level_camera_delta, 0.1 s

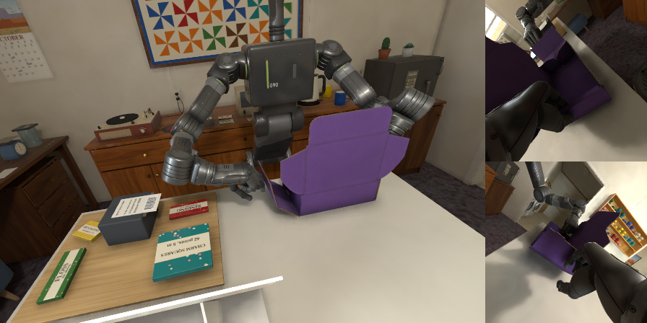R -4 388 504, 49 87 1, 87 -48 14, 16, tips 15 25 125, 15 70 126, 7 44 74, -10 40 67, -21 39 60. L 327 401 568, 2 100 -7, 98 0 21, 0, tips 16 -37 124, 17 -55 125, 7 -45 62, -10 -43 56, -22 -41 51. Base. Camera 458, -5 49 87, 99 10 0

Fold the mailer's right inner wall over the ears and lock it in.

R496492499499500501504t500496500i500502500m500500500r499500500l500500500 L500504500500500500501t504480492i504520491m500501501r500500500l500500500 B500500500
